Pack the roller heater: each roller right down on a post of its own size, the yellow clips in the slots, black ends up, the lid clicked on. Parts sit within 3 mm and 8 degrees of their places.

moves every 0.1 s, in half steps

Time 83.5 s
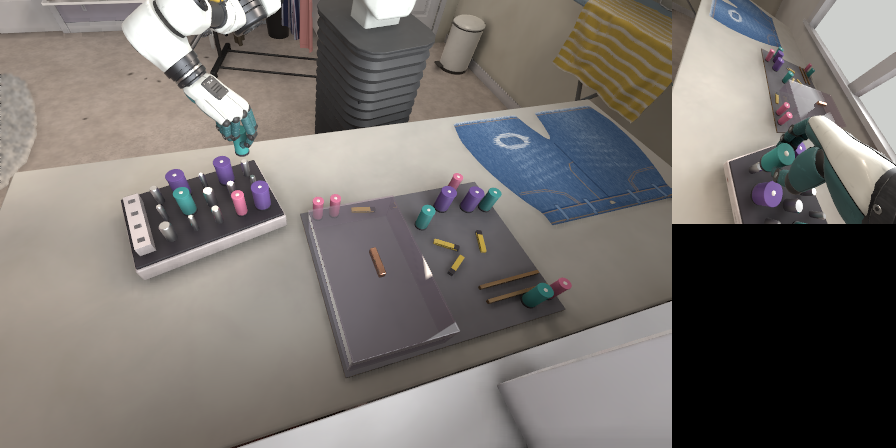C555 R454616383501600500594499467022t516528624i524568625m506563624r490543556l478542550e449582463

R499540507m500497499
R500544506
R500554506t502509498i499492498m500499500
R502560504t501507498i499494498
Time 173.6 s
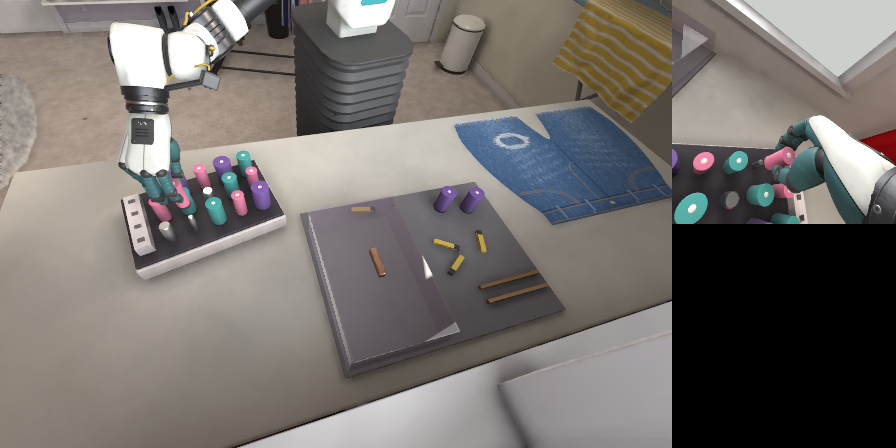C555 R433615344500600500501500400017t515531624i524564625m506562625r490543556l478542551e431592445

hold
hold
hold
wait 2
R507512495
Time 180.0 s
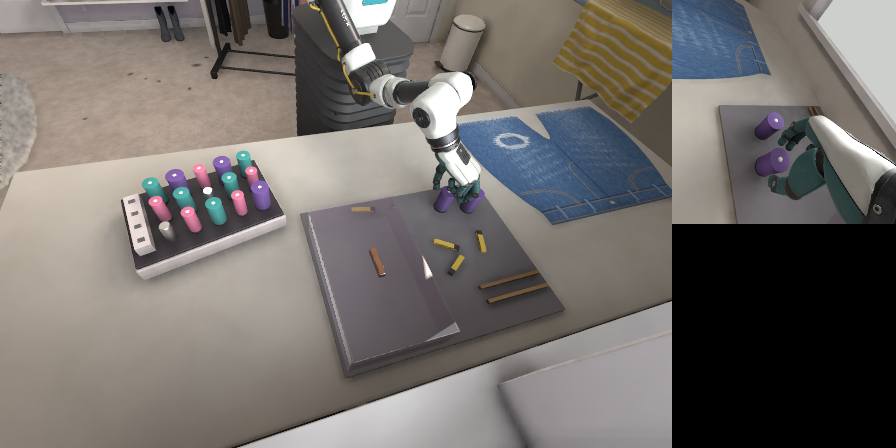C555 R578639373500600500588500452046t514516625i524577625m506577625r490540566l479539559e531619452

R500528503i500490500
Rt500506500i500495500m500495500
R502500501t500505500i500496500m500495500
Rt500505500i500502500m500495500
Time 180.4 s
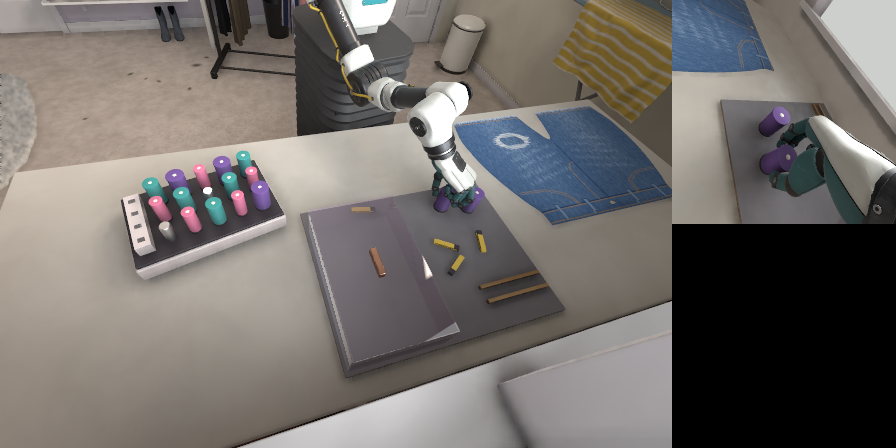C555 R578643373500600500588500452034t515522625i524571625m506571625r490540566l479539559e530620453

Rt501507498i499496499m500497499
Rt502521493i498488497m500492496r500500497l500500498
Rt502527491i498483496m500488495l501500497
R497484503t502523493i498485496m500490496r500500497
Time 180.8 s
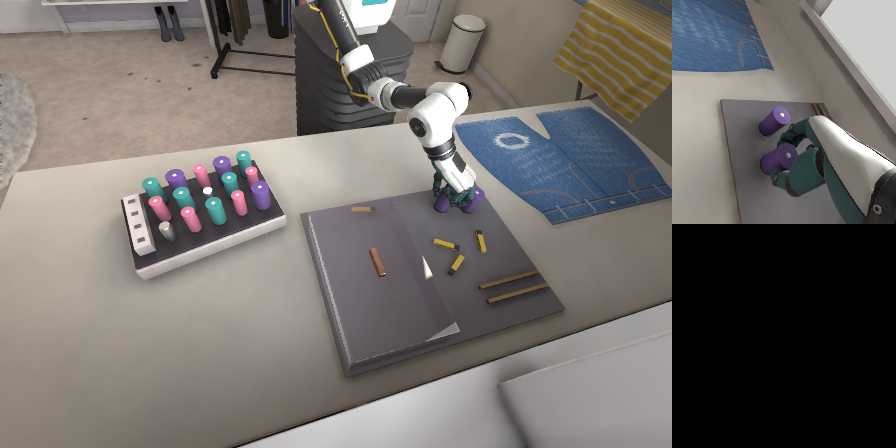C555 R578644373500600500588500452029t515525624i524570625m506569624r490540564l479539557e530620453

R489462501t502524492i498484496m500489496r500500497l501501497
R467438498r500500497
R436426495500498500500t502523493i498485496m500490497r500500497l500500498
R409426493500496500500r500500497l500500498
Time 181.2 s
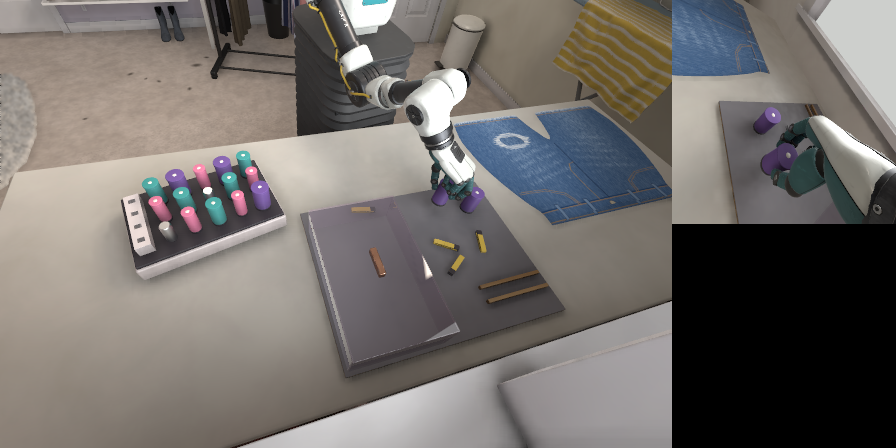C555 R572635373500600500588500452029t515525624i524570625m506569624r490540561l479540554e528619450

R394430491500496500500i498486496l500500498
R392434491500496500500t503521494i498487497m499491497r500501497l500501498
R394436491502496501500t503519495m499492497
R392442491502496501500t502518495i498488497l500501499
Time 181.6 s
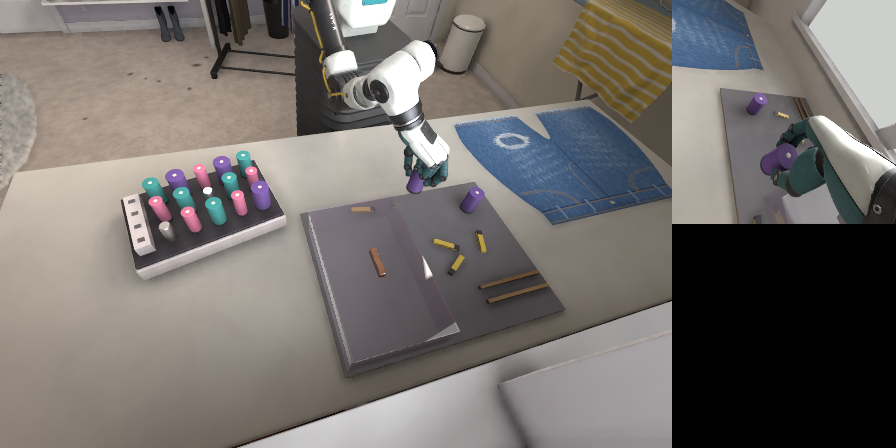C555 R552623371500600500589499454029t515525624i524570625m506569625r490541557l479540552e514620442

R389454492502496501500t502517496m500493498r499501499l500501499
R383468492500496500500t502517496i498489497
R379478491500496500500r499501499l500501499
R377484490500496500500r500502499
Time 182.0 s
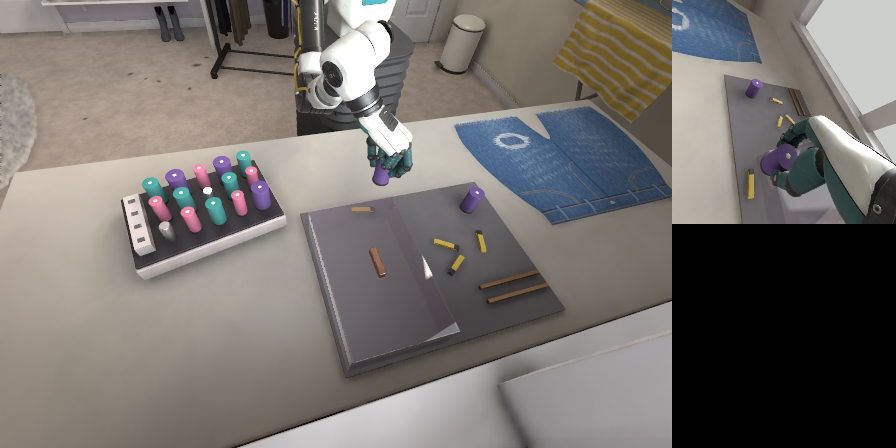C555 R530616369500600500590500457029t515524624i524569625m506568625r490541556l478542551e491618435

R379486488500494500500m500494498
R380486489
R379484491500496500500
R379486491501496498500
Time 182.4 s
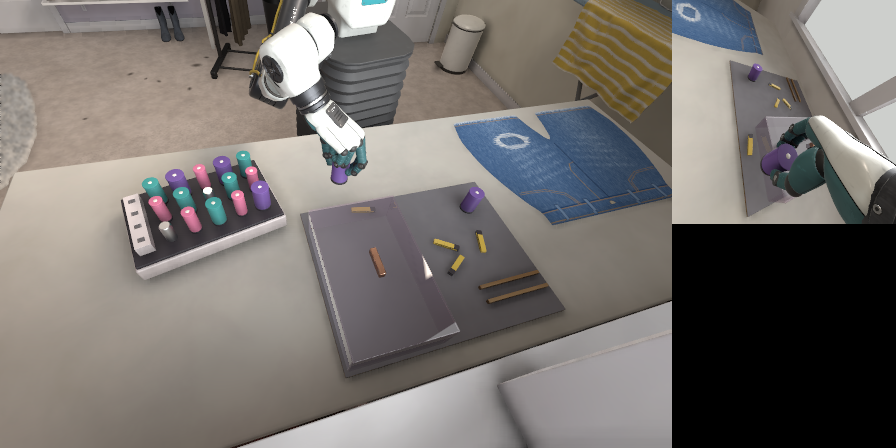C555 R507614366500600500591500459030t515524624i524569625m506568625r490543556l478542551e463612435

R379486491501496498500
R380486489500496500500
R377484490500496500500
R377486490500496500500
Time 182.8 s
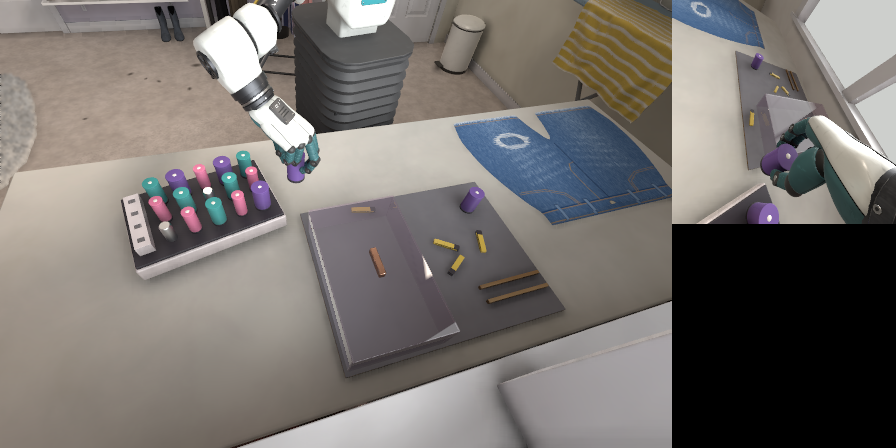C555 R483612364500600500593500462030t515524624i524569625m506568625r490543556l478542551e442600439

R377490490500496500500
R379494491500496500500
R379494491499494502500
R379496491
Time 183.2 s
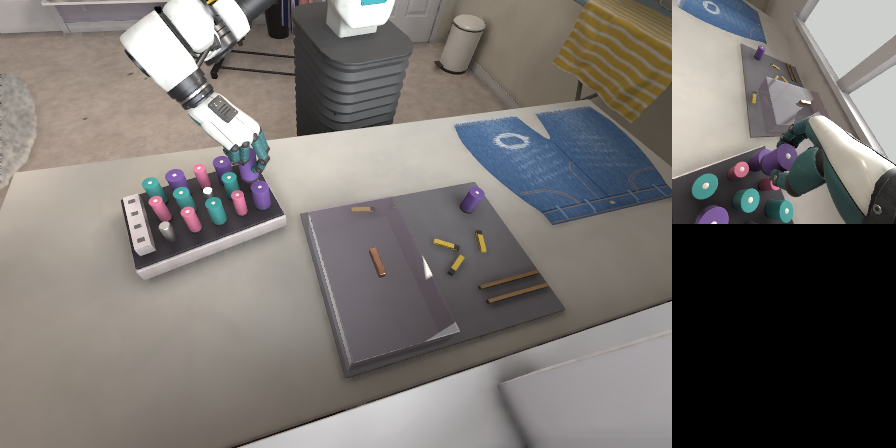C555 R460611362501600500594500465030t515524624i524569625m506568625r490543556l478542551e432590442

R383500492499496502500
R403508493500496500500t501517496
R432514497
R465516501
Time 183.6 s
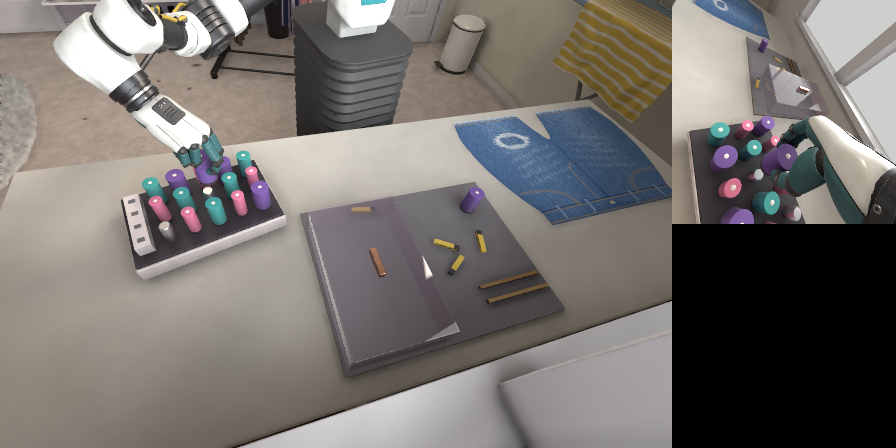C555 R441613360501600500595499467030t515524624i524569625m506568625r490543556l478542551e433586439

hold
hold
R502494504
hold
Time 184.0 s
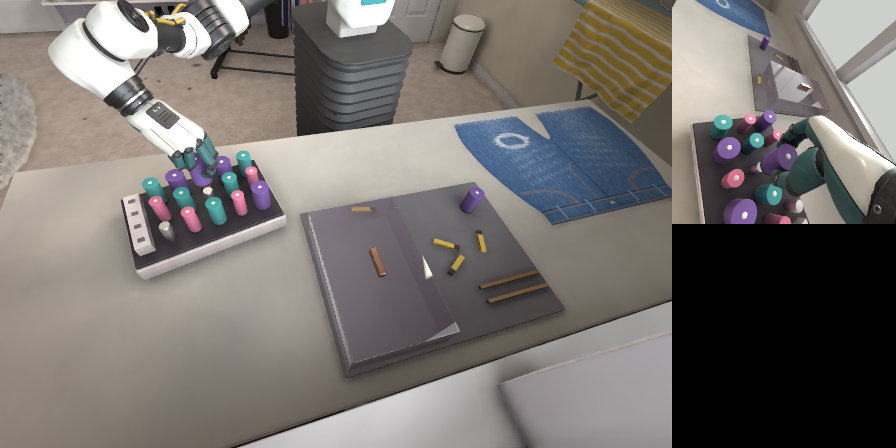C555 R439615360500600500595500467030t514524624i524569625m506568625r490543556l478542551e433586439

hold
hold
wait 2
R502520507
R502546510
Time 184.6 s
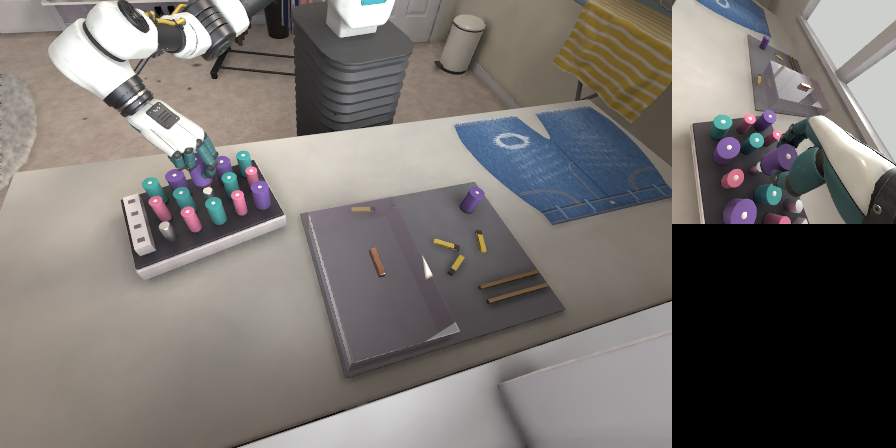C555 R439615360500600500595499467030t514524624i524569625m506568625r490543556l478542551e433586439

R502568510m501495499
R502572507t501513497i499492498m500496499
R502566504t500504499i500497499m500499499
R502552504t500499500i500501500m499501500
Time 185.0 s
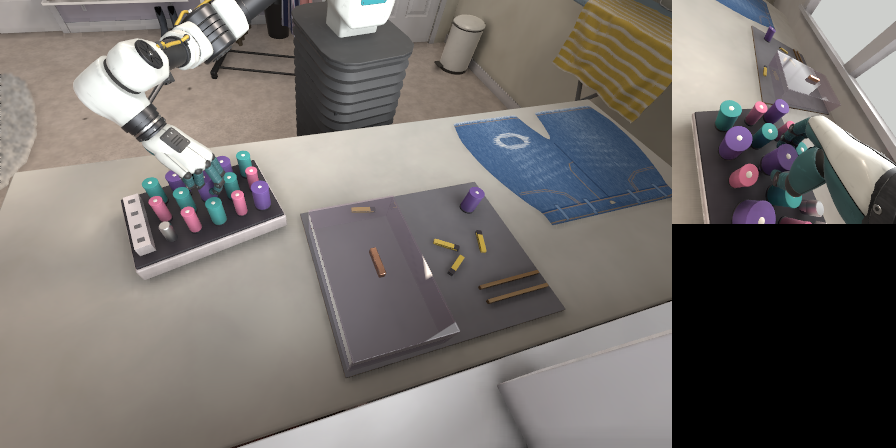C555 R439629360501600500595500468030t514524624i524570625m506569625r490543556l478542551e432591442

R502528504
hold
hold
hold
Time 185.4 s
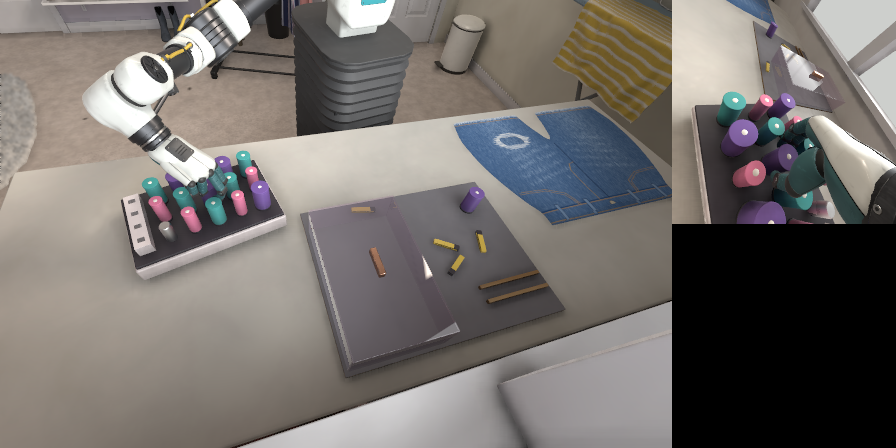C555 R439633360500600500595500467033t514522624i524571625m505570625r490543556l478542551e433592442

Rt501495500i500506500m501506500r500499502l500499501
R502494504t501494500i500507500m501507500r500498506l501498505
R502492504i500505500r500499505l500498504
R502486504t500498500i500501500m500501500r500499503l501498504
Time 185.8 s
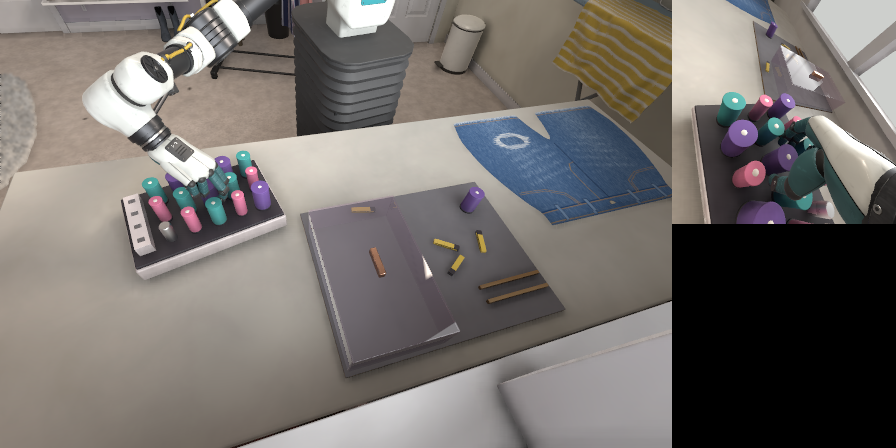C555 R439633360500600500595500467045t515517624i524577625m506576625r490541561l478540555e433592442

R500468506t500501500i500499500r500500502l500499504
R505446504t500499500i500501500m500501500r500500502
R526430506t500499500i500501500r500500502
R553432509500498500500r500500502l501500502
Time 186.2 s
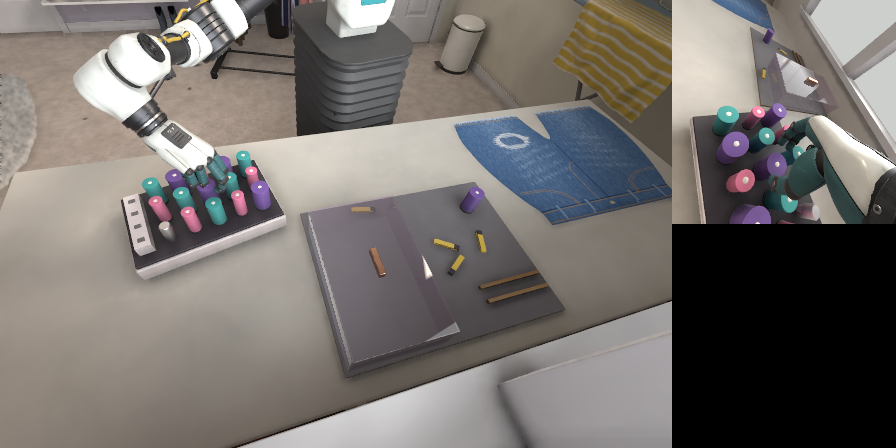C555 R442624360500600500595500467046t515516624i524577625m506577625r490541563l478539558e431589442

R588454514500496500500r500500502
R612476514500496500500r500500502
R629492516500496500500
R633498514500496500500r500499501
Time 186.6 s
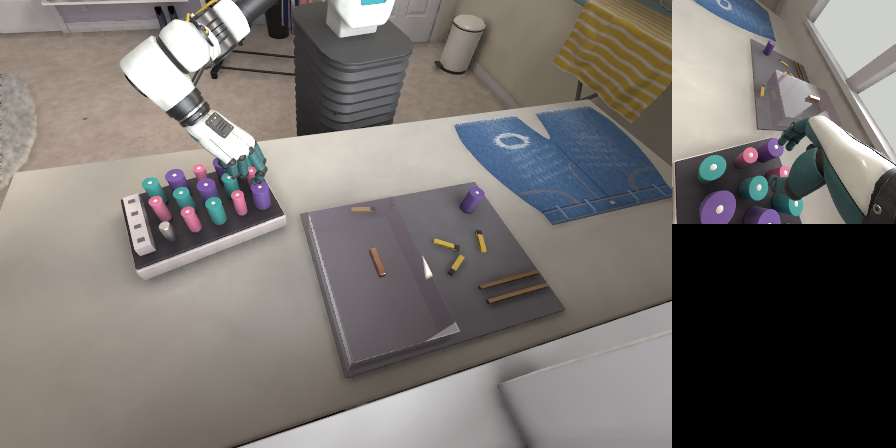C555 R462620362500600500595500470046t515516624i524577625m506577625r490541565l479539560e432592443

R633500514500496500500r500499501
R630500514501496498500
R630502514500496497500
R627504514498496499500
